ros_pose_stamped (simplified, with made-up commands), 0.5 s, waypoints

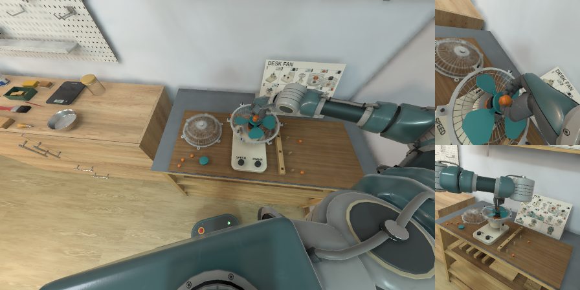R 499 -293 212, 0 0 -100, 99 12 0, 19, tips 15 31 124, 24 64 125, 6 66 126, -10 40 62, -21 40 56. Base. Head -14 60. Camera 118 -21 724, 48 -11 -87, -23 -97 0
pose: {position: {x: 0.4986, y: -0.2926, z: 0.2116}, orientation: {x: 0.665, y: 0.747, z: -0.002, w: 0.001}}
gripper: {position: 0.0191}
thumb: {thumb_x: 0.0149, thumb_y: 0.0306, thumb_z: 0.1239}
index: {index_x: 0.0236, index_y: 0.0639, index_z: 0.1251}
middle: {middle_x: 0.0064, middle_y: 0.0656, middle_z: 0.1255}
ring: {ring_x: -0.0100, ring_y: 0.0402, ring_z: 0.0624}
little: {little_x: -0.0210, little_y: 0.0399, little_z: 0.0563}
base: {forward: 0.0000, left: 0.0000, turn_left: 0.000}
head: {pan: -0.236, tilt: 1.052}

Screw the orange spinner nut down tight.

pose: {position: {x: 0.4989, y: -0.2935, z: 0.2118}, orientation: {x: 0.868, y: 0.497, z: -0.003, w: 0.005}}
gripper: {position: 0.0047}
thumb: {thumb_x: 0.0182, thumb_y: 0.0528, thumb_z: 0.1155}
index: {index_x: 0.0218, index_y: 0.0517, index_z: 0.1211}
middle: {middle_x: 0.0059, middle_y: 0.0504, middle_z: 0.1195}
ring: {ring_x: -0.0099, ring_y: 0.0411, ring_z: 0.0571}
little: {little_x: -0.0214, little_y: 0.0409, little_z: 0.0524}
base: {forward: 0.0001, left: -0.0001, turn_left: 0.000}
